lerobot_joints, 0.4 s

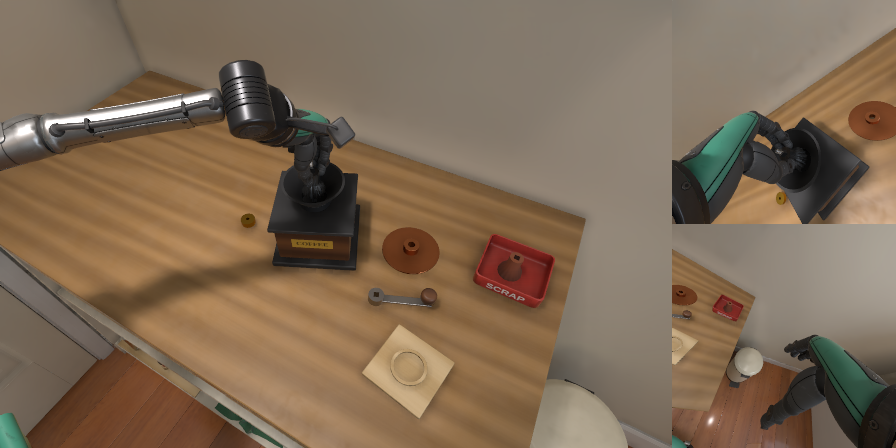R joints 104 57 -57 124 -102 103 -119, 441 -170 1130, 0 0 -100, 100 0 0, 96, tips 15 -12 123, 21 106 124, 4 106 125, -13 107 122, -28 104 102. L joints 124 71 -111 104 67 -70 58, 567 366 987, 0 2 -100, -93 -36 -1, 14, tips 14 -32 124, 23 -60 125, 6 -60 125, -10 -43 56, -22 -42 51. Torso joints 215. Base. Camera 270 3 1429, 43 46 -78, 70 -71 -3
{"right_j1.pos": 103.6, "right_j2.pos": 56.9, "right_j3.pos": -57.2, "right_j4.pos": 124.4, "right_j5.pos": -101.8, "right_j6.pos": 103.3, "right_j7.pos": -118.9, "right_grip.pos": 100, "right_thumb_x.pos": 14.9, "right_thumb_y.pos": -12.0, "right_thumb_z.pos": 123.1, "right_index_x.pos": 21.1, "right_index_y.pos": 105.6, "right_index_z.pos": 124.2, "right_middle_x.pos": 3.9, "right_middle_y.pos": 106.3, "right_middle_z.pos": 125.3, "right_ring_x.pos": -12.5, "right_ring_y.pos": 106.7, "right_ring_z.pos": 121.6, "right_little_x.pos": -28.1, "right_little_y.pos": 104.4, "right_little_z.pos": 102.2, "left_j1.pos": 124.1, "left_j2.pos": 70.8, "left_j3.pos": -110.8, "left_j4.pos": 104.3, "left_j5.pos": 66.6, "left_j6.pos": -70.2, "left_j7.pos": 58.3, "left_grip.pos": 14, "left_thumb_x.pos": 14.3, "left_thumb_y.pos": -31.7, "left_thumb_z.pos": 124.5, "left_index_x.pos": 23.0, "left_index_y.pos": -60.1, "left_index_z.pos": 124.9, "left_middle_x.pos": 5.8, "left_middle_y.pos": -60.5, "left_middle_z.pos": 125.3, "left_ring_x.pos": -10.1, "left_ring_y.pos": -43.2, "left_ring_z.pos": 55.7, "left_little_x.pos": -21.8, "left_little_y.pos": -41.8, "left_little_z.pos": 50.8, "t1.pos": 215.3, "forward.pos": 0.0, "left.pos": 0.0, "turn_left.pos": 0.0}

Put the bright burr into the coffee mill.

{"right_j1.pos": 103.7, "right_j2.pos": 56.9, "right_j3.pos": -57.2, "right_j4.pos": 124.4, "right_j5.pos": -101.7, "right_j6.pos": 103.3, "right_j7.pos": -118.9, "right_grip.pos": 100, "right_thumb_x.pos": 14.9, "right_thumb_y.pos": -12.0, "right_thumb_z.pos": 123.1, "right_index_x.pos": 21.1, "right_index_y.pos": 105.6, "right_index_z.pos": 124.3, "right_middle_x.pos": 3.9, "right_middle_y.pos": 106.3, "right_middle_z.pos": 125.3, "right_ring_x.pos": -12.6, "right_ring_y.pos": 106.7, "right_ring_z.pos": 121.6, "right_little_x.pos": -28.2, "right_little_y.pos": 104.3, "right_little_z.pos": 102.2, "left_j1.pos": 121.6, "left_j2.pos": 71.0, "left_j3.pos": -111.8, "left_j4.pos": 104.9, "left_j5.pos": 64.2, "left_j6.pos": -67.7, "left_j7.pos": 60.2, "left_grip.pos": 0, "left_thumb_x.pos": 14.5, "left_thumb_y.pos": -53.1, "left_thumb_z.pos": 117.3, "left_index_x.pos": 22.2, "left_index_y.pos": -52.2, "left_index_z.pos": 122.0, "left_middle_x.pos": 5.3, "left_middle_y.pos": -48.3, "left_middle_z.pos": 119.8, "left_ring_x.pos": -10.4, "left_ring_y.pos": -42.6, "left_ring_z.pos": 55.9, "left_little_x.pos": -21.1, "left_little_y.pos": -41.0, "left_little_z.pos": 51.6, "t1.pos": 215.3, "forward.pos": 0.1, "left.pos": 0.1, "turn_left.pos": 0.0}
